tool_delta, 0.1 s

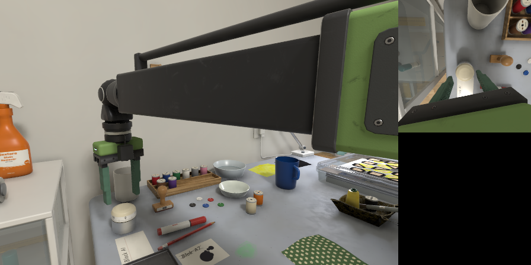R -202 248 519, 0 100 0, 71 0 70, 66. Camera 1087, 0 16 99, 100 0 0

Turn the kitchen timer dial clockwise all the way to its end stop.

R500500507500500500500
